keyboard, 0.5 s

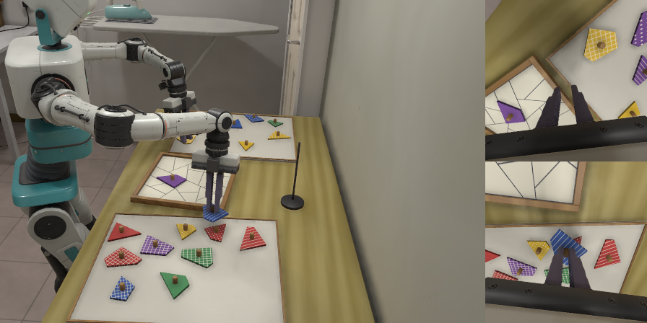R -57 752 1010, -4 97 -23, 98 0 -19, 12. L -184 753 1445, 15 98 -10, 55 0 83, 24. Base. Camera 832, 2 51 86, 100 -4 0

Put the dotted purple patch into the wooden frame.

R> a31 w144 e24 x11 L> d14 w100 i2 q1 j4
